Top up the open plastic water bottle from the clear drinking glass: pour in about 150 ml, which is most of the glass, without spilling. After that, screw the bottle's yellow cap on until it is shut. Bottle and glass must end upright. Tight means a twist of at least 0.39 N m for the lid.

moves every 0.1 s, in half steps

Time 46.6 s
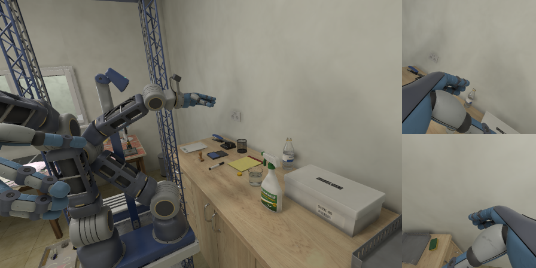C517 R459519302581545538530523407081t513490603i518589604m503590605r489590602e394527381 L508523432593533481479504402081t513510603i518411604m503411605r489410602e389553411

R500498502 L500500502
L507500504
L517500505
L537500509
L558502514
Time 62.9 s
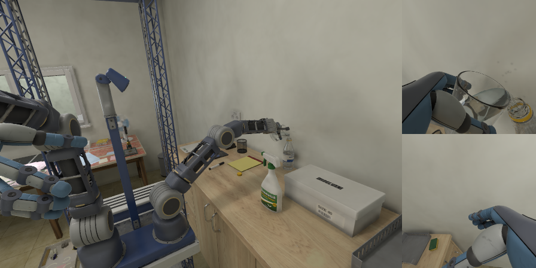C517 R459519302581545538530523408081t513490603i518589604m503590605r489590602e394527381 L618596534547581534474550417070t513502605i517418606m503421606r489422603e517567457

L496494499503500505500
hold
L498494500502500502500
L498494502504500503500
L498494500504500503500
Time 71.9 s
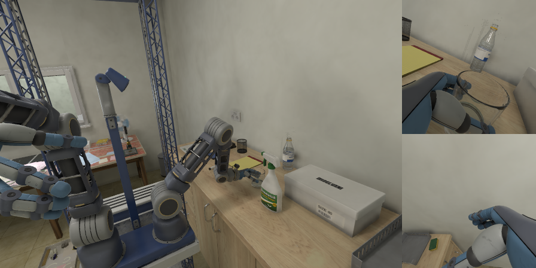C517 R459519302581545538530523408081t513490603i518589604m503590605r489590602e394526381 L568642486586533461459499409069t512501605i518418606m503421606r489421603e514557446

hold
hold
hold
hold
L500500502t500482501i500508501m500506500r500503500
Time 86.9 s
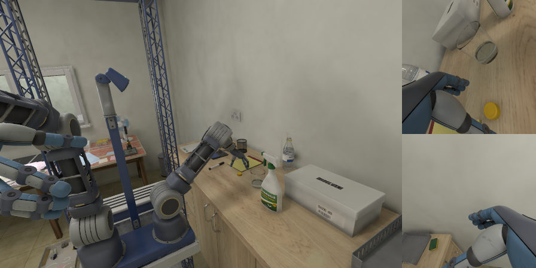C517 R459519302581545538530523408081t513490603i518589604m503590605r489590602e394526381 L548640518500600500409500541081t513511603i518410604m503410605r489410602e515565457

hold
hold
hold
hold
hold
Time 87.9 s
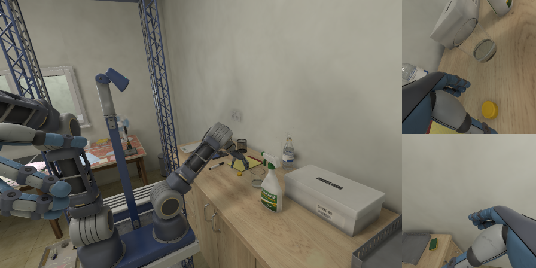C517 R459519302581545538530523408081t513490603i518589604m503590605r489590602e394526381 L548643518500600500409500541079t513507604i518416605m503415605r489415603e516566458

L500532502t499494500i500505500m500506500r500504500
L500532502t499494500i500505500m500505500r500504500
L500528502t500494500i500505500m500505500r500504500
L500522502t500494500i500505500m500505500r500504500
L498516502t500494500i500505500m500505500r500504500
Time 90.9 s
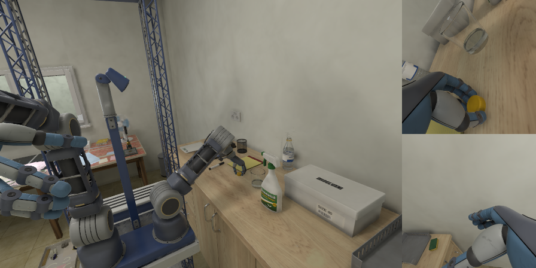C517 R459519302581545538530523408081t513490603i518589604m503590605r489590602e394526381 L548652519500600500409500541024t512480604i518443606m504443605r489450602e518571461

L497490493500502500500i499516495
L495480485t503477493e502488482
L490470467500504500500
L488460449500506500500t503476492
L483458431500508500500i499517494
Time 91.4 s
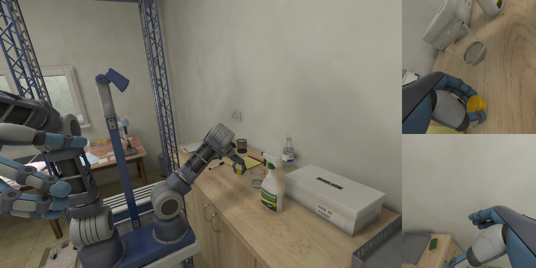C517 R459519302581545538530523408081t513490603i518589604m503590605r489590602e394527381 L546646511500600500410500544024t513480604i518443606m503444605r489450602e517564454

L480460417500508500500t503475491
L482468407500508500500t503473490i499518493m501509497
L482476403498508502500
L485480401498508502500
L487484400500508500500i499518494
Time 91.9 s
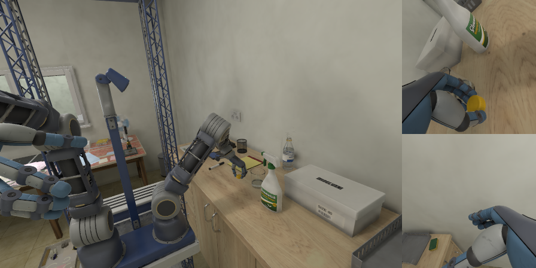C517 R459519302581545538530523407081t513490603i518589604m503590605r489590602e394527381 L542638486500600500414500551023t513480604i518443605m503444605r489450602e510549435

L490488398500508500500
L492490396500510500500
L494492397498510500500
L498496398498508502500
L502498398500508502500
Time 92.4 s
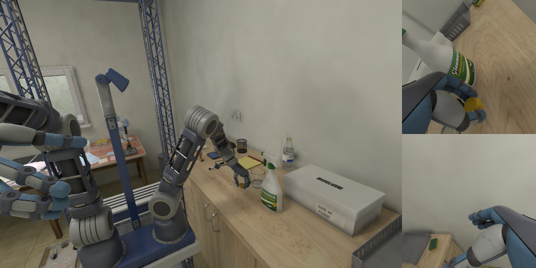C517 R459519302581545538530523407081t513490603i518589604m503590605r489590602e394527381 L540636457500600500418500558009t515471602i518453603m503445605r489448603e496537418

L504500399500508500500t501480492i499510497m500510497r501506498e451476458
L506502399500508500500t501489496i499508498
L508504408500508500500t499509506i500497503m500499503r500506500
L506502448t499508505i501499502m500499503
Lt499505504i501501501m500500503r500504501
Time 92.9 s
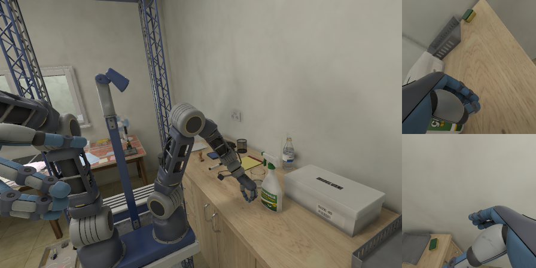C517 R459519302581545538530523408081t513490603i518589604m503590605r489590602e394527381 L542637433500600501422499563001t513466603i517453605m503453604r489455602e485533410

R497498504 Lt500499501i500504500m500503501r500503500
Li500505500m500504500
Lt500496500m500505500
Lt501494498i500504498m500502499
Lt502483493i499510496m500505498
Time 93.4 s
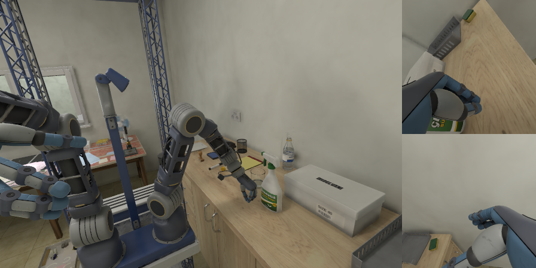C517 R459519302581545538530523408081t513490603i518589604m503590605r489590602e394527381 L542637433500600500422500563000t513465604i518457606m503458605r489458602e485533410

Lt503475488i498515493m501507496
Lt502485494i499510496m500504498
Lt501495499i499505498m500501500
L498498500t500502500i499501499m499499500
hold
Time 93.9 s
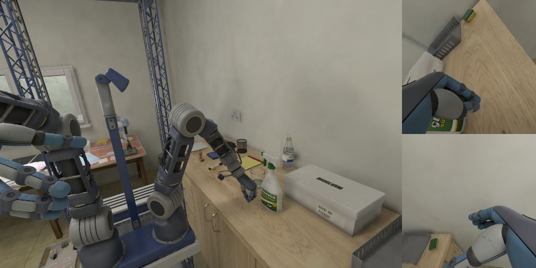C517 R459519302581545538530523408081t513490603i518589604m503590605r489590602e394527381 L542637433500600500422500563000t512462603i518457605m503458605r489458602e485533410

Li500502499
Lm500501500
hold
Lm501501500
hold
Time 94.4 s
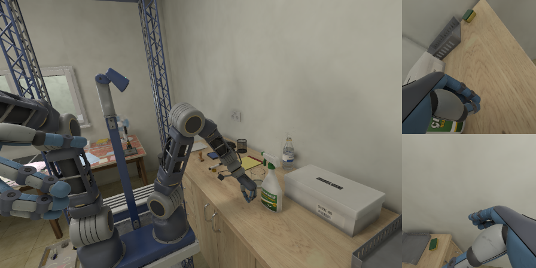C517 R459519302581545538530523408081t513490603i518589604m503590605r489590602e394527381 L542637433500600500422500563000t512463603i519457605m503458605r489458602e485533410

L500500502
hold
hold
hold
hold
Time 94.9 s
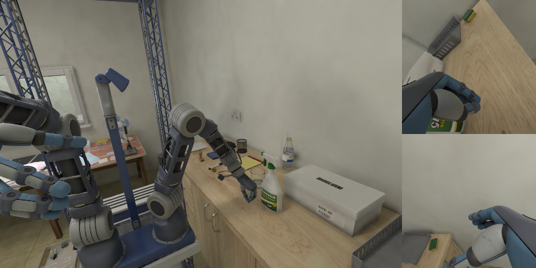C517 R459519302581545538530523408081t513490603i518589604m503590605r489590602e394527381 L542637433500600500422500563000t512464603i519457605m504458605r489458602e485533410

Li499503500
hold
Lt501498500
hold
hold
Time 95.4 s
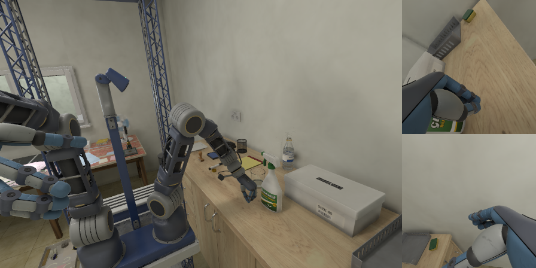C517 R459519302581545538530523408081t513490603i518589604m503590605r489590602e394527381 L542637433500600500422500563000t512464604i518457606m504458605r489458602e485533410

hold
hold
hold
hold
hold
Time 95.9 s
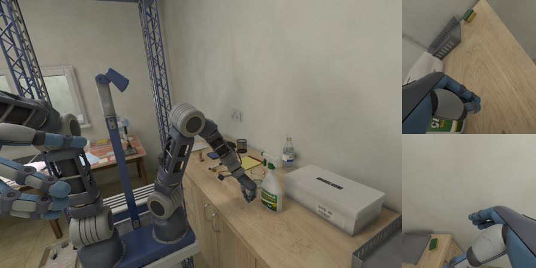C517 R459519302581545538530523408081t513490603i518589604m503590605r489590602e394527381 L542637433500600500422500563000t512464604i518457606m504458605r489458602e485533410

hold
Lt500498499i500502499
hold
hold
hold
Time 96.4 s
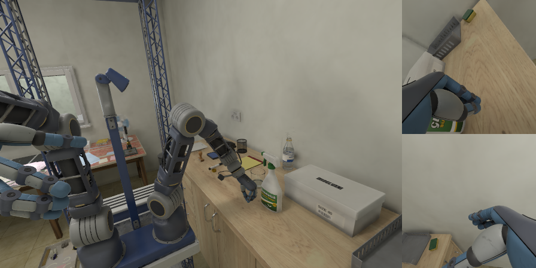C517 R459519302581545538530523408081t513490603i518589604m503590605r489590602e394527381 L542637433500600500422500563000t512465604i518459605m504458605r489458602e485533410

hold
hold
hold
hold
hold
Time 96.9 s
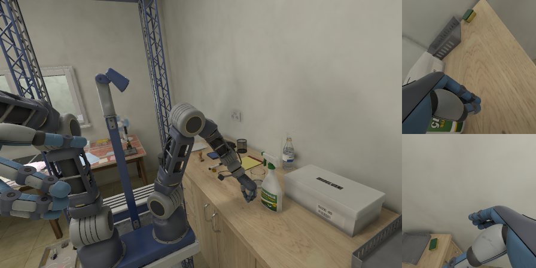C517 R459519302581545538530523408081t513490603i518589604m503590605r489590602e394527381 L542637433500600500422500563000t512465604i518459605m504458605r489458602e485533410

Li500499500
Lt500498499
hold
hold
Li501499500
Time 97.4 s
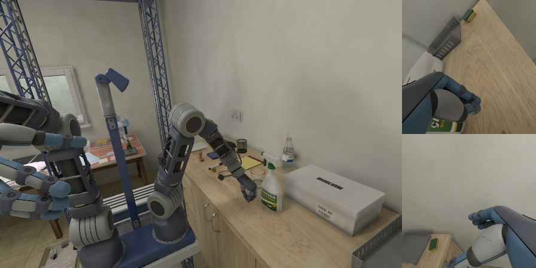C517 R459519302581545538530523408081t513490603i518589604m503590605r489590602e394527381 L542637433500600500422500563000t511465604i518459605m504458605r489458602e485533410

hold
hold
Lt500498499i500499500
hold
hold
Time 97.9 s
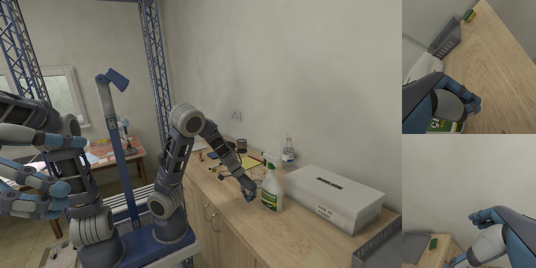C517 R459519302581545538530523408081t513490603i518589604m503590605r489590602e394527381 L542637433500600500422500563000t512465603i519459605m504458605r489458602e485533410

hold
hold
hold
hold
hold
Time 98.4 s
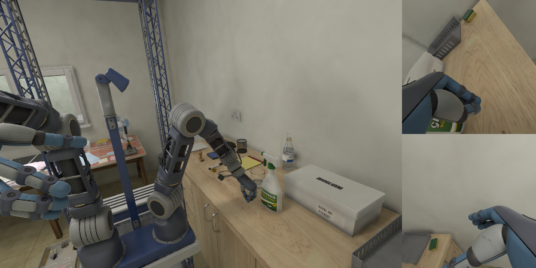C517 R459519302581545538530523408081t513490603i518589604m503590605r489590602e394527381 L542637433500600500422500563000t511465603i518459605m504458605r489458602e485533410

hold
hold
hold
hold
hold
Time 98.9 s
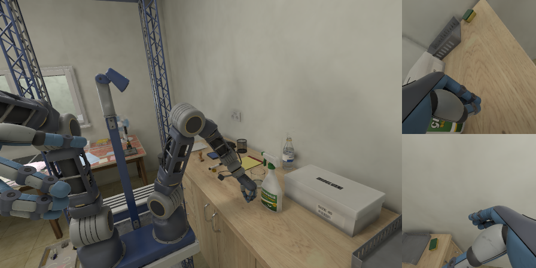C517 R459519302581545538530523408081t513490603i518589604m503590605r489590602e394527381 L542637433500600500422500563000t511465603i518459605m504458605r489458602e485533410

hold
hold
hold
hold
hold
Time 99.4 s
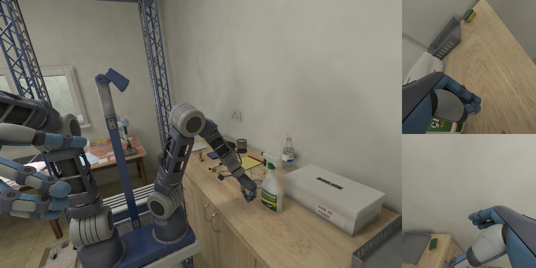C517 R459519302581545538530523408081t513490603i518589604m503590605r489590602e394527381 L542637433500600500422500563000t511465603i518459605m504458605r489458602e485533410

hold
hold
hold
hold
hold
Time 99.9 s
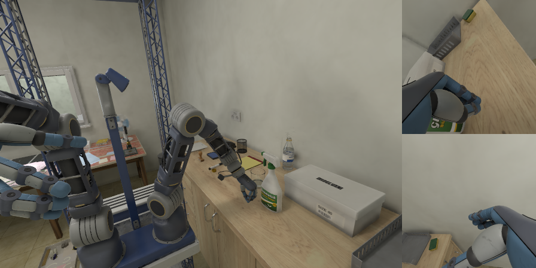C517 R459519302581545538530523408081t513490603i518589604m503590605r489590602e394527381 L542637433500600500422500563000t511465603i518459605m504458605r489458602e485533410

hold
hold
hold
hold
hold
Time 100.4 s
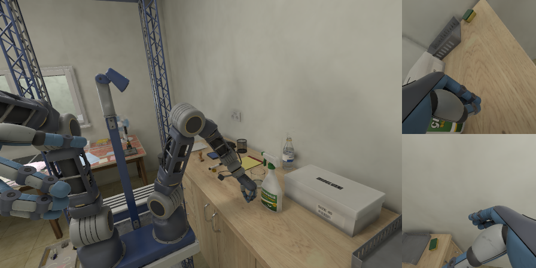C517 R459519302581545538530523408081t513490603i518589604m503590605r489590602e394527381 L542637433500600500422500563000t512465603i518459605m504458605r489458602e485533410

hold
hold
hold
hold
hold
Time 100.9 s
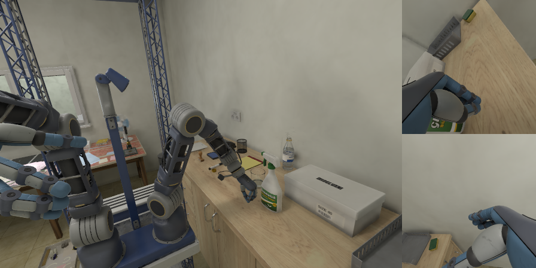C517 R459519302581545538530523408081t513490603i518589604m503590605r489590602e394527381 L542637433500600500422500563000t512465603i518459605m504458605r489458602e485533410

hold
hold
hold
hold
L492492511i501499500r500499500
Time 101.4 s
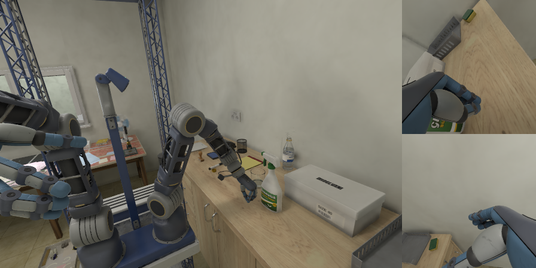C517 R459519302581545538530523408081t513490603i518589604m503590605r489590602e394527381 L542637433500600500422500563000t512465603i519458605m504458605r489458602e485533410

L486484522t500507501i502490502m499491502r499491502
L478472539504498501500t500524502i502474503m499479502r499480502
L471464555506496501500t500535501i501461502m500469502r499466500
L465456573509492504500t500530500i499470500m500471499r500472499
L463454586515488507500i498481498r501482498
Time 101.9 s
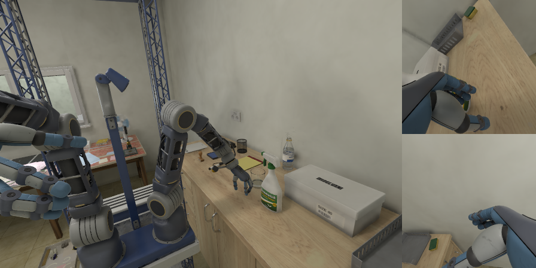C517 R459519302581545538530523408081t513490603i518589604m503590605r489590602e394527381 L535629445498600505420496560052t511494605i520428608m503430607r488429604e476529415

L463456593521486506500i498489497r501492498
L465460595525484507500r501497499
L467462597525484509500t501500500i500493498
L469464598525484509500i500495498
L469466598525484509500i500497498
